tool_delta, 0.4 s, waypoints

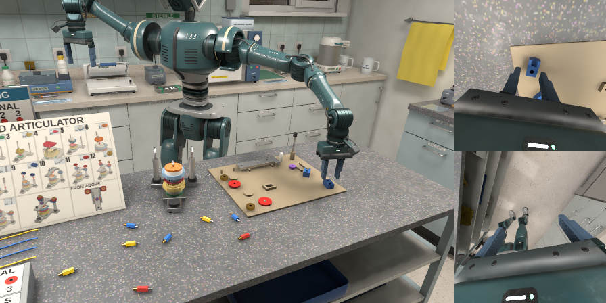R -577 259 1350, 0 100 0, -92 0 40, 110. L 376 548 997, 1 100 2, -99 2 -15, 39. Base. Camera 600, 1 43 90, 100 -3 0

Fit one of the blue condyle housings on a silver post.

R500500500 L502506526500501500500 B500500500
